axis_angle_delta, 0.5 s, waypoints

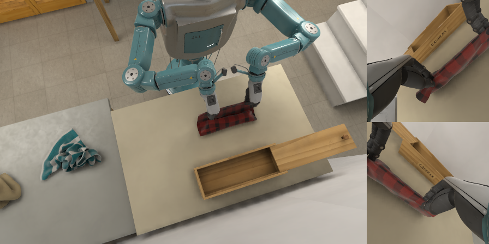R 554 -90 953, -4 0 -100, 100 0 -4, 0, tips 15 42 123, 21 55 125, 5 55 124. L 552 90 948, -4 0 -100, -100 0 4, 0, tips 16 -41 126, 22 -53 126, 4 -50 125. Base. Camera 801 -281 1812, -26 7 -96, 27 96 0

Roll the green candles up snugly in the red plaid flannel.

right position: 7.3 0.1 -1.0; rotation: 0.01 1.00 0.00 6.9; gripper: 0.0; thumb: 0.0 0.6 -0.2; index: -0.1 -0.5 -0.2; middle: 0.0 -0.2 -0.1
left position: 7.3 0.1 -1.0; rotation: -0.02 1.00 0.00 6.5; thumb: 0.0 -1.5 -0.5; index: -0.2 1.0 -0.4; middle: 0.0 0.4 -0.2
base: 0.0 0.0 0.0
